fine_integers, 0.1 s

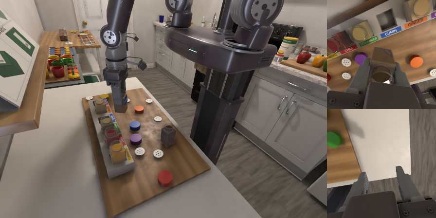R 266 -438 163, 0 0 -100, 0 -100 0, 56. L 401 -10 170, -1 1 -100, -54 -84 0, 43. Base. Camera 525 525 495, -43 -71 -57, -88 47 7
26624,-43777,16321,31366,-14,38,5638,40106,-1049,16971,-30079,8895,196,4338,0,0,0

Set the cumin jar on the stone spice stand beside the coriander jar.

26612,-43769,16317,31369,-14,39,5638,44818,-3995,15371,-31275,2722,-43,3548,-23,-3,0
